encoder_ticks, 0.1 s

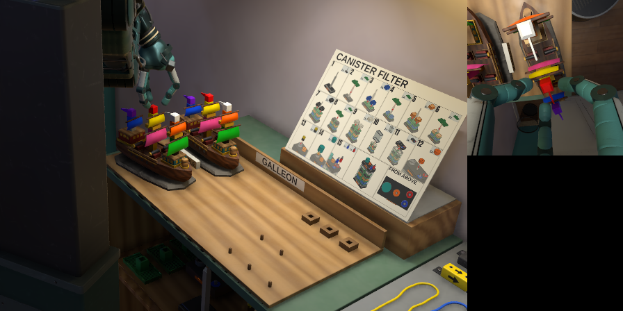R joints -28 44 64 -42 -108 -102, 562 175 1021, -5 -2 -100, -42 91 0, 39, tips 0 -28 152, 25 15 152, -23 13 152. Torso joints 790. Base. Camera -795 -590 1705, 82 32 -48, 39 -92 6
1733,2553,2772,1571,823,890,39,0,-28,152,25,15,152,-23,13,152,790,0,0,2048

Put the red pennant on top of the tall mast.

1733,2566,2811,1558,784,852,56,0,-36,153,31,18,152,-32,18,152,790,0,0,2048
